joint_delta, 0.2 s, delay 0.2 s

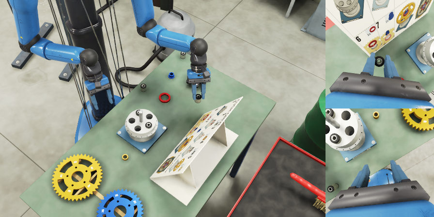R joints -37 -23 127 -16 -84 -147, 343 -96 999, 43 -2 -90, 4 -100 4, 60. L joints 18 3 108 17 -89 142, 528 290 1032, 44 -17 -88, -39 -92 -2, 28. Torso joints 845. Base. Camera 1223 -283 2179, -50 28 -82, 47 88 1

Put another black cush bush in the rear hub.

R500501499500499500500 L390482541531458449472 B500500500
